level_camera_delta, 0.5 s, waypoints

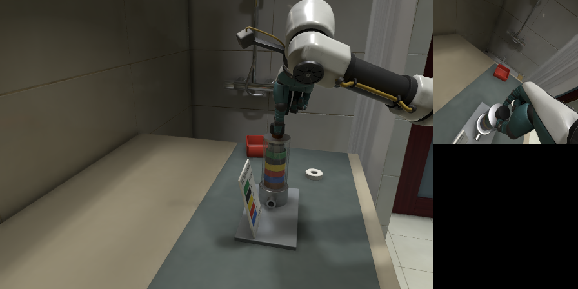R 129 207 643, -11 99 2, 18 1 98, 17, tips 15 23 124, 15 67 126, 6 43 74, -10 41 66, -22 39 59. Base. Camera 410, 0 37 93, 100 1 0

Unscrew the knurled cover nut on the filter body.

R500500500500375501483t500512498i501489497m500500495r500500495l502501496
